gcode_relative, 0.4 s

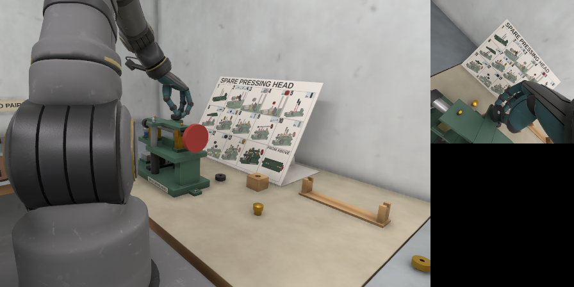R 405 364 994, 0 0 -100, 100 -7 0, 5, tips -2 34 98, 20 51 104, 0 53 104. Base. Camera -16 -294 1117, 63 73 -25, 76 -64 3

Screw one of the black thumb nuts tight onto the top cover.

G91 G1 X0.2 Y-0.8 Z0.1 A0.1 B-0.4 C-16.9 S0.6
